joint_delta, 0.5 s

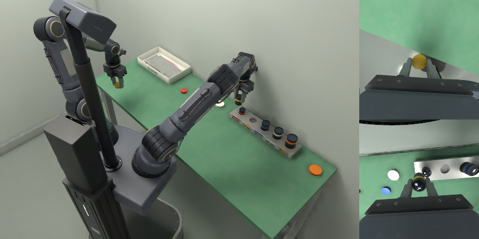R joints 16 43 14 68 -31 70 22, 576 -321 964, 0 0 -100, -30 -95 0, 33. L joints -10 8 -13 122 -24 51 13, 349 257 981, 0 1 -100, 0 -100 -1, 38. Torso joints 531. Base. Camera -549 -680 2002, 59 37 -72, 52 -86 -2

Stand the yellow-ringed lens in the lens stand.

R581475492492515498403467 L500500500500500500500490 B500500500
